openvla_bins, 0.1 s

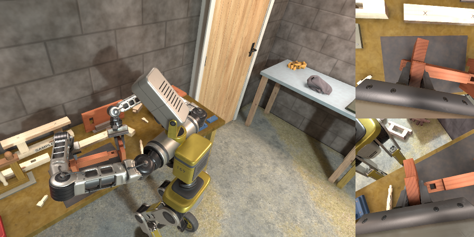R -322 162 1276, 14 97 22, -90 21 -38, 22. L -557 212 1189, -16 57 81, 90 -25 35, 22. Base. Camera 1084, 8 -77 -63

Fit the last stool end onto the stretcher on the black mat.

127 128 127 128 128 128 28 128 128 128 128 128 128 0 128 128 128
